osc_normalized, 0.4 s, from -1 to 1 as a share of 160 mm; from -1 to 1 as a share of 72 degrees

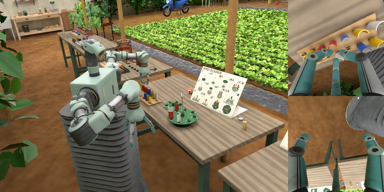R 368 -290 278, 1 0 -100, -1 100 0, 142, tips 0 -82 147, 71 41 147, -71 41 147. L 109 698 136, 0 -1 -100, 75 -66 1, 19, tips 0 18 147, 15 -9 147, -15 -9 147. Base. Camera 744 -1220 942, -30 86 -42, 95 29 -9

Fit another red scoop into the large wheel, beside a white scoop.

[0.001, 0.002, 0.000, 0.000, 0.000, 0.000, -1.00, 0.000, 0.000, 0.000, 0.000, 0.000, 0.000, 0.000, 0.000, 0.000, -0.129, 0.254, -0.158, 0.000, 0.000, 0.042, 0.72, 0.000, 0.000, 0.000, 0.000, 0.000, 0.000, 0.000, 0.000, 0.000, 0.000, 0.000, 0.000]
